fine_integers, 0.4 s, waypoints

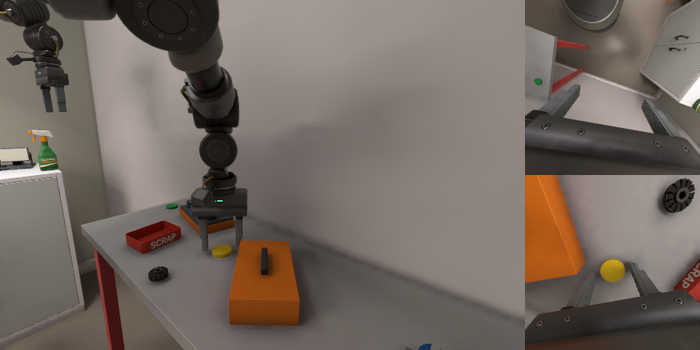R 528 -404 22, 0 0 -100, -60 80 0, 61. L 478 290 316, 0 0 -100, 0 100 0, 110. Base. Camera 169 -759 289, 80 56 -22, 57 -82 1
52829,-40383,2183,9868,-29812,-6,6131,47785,28969,31609,-6,-31395,3,11000,0,0,0

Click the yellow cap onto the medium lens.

52842,-40369,1321,9862,-29812,-8,3731,47793,28985,31613,-5,-31398,4,11000,3,0,-1
